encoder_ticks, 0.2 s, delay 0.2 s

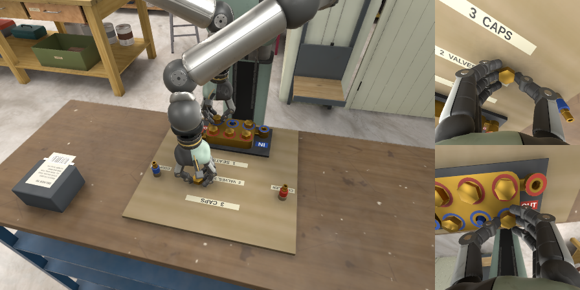R joints 110 11 -112 123 -67 9 -70, 367 -29 78, -2 -4 -100, 0 -100 4, 22, tips 0 -20 145, 23 12 145, 0 20 147, -23 14 145. L joints 102 -9 -127 62 -62 28 -81, 594 -34 33, -2 4 -100, 42 -91 -4, 23, tips 0 20 145, 23 -18 146, 0 -21 147, -23 -17 146. Torso joints 743. Base. Camera 1013 140 618, -68 -18 -71, -24 97 -2
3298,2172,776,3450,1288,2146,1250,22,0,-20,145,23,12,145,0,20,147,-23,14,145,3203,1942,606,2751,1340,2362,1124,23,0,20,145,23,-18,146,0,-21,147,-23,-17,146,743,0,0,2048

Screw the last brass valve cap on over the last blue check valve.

3254,2216,816,3442,1253,2146,1814,8,0,-12,143,23,13,145,0,11,144,-23,14,146,3212,1946,611,2758,1335,2365,1127,8,0,14,142,23,-16,145,0,-14,145,-23,-14,145,743,0,0,2048
